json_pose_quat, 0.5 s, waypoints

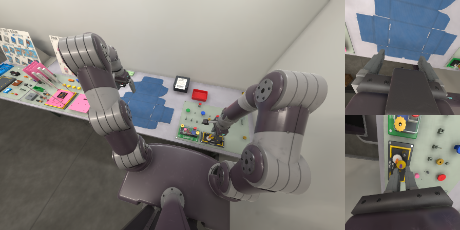R 317 -172 82, -1 1 -100, 95 31 0, 18. L 416 417 213, 0 0 -100, 0 -100 0, 94. Base. Camera 6 17 753, 48 12 -87, 24 -97 0
{"right": {"position": [0.317, -0.172, 0.082], "rotation": [0.004, -0.586, -0.810, 0.000], "gripper": 0.018}, "left": {"position": [0.416, 0.417, 0.213], "rotation": [0.001, 1.000, 0.000, -0.001], "gripper": 0.094}, "base": [0.000, 0.000, 0.000]}

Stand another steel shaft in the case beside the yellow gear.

{"right": {"position": [0.398, -0.114, 0.076], "rotation": [0.002, -0.800, -0.600, 0.005]}, "left": {"position": [0.417, 0.417, 0.212]}, "base": [0.000, 0.000, 0.001]}
